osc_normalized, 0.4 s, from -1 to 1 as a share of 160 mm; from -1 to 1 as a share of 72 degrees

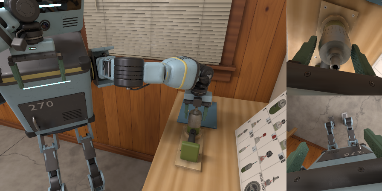R 299 2 370, 0 0 -100, 0 -100 0, 110. L 373 562 117, 0 0 -100, 64 77 0, 66. Base. Camera 930 72 615, -80 35 -48, 40 92 -1

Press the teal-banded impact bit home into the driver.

[0.000, 0.000, 0.000, 0.000, 0.000, 0.000, -1.00, 0.003, 0.001, 0.084, 0.000, 0.000, 0.000, -0.20, 0.000, 0.000, 0.000]
